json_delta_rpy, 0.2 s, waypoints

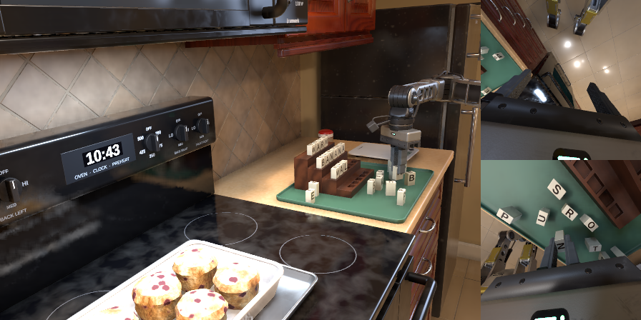R 298 -382 70, 0 0 -100, 11 -99 0, 15. L 280 -11 276, 0 0 -100, 0 100 0, 110. Camera 1006 612 470, -22 -93 -29, -97 25 -6

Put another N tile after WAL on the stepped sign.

{"right": {"position": {"x": 21.4, "y": -38.6, "z": 22.1}, "rotation": {"roll": 0.0, "pitch": 0.1, "yaw": 9.6}, "grip": 0.00}, "left": {"position": {"x": 0.1, "y": 0.1, "z": 0.0}, "rotation": {"roll": 0.0, "pitch": 0.0, "yaw": 0.1}}}
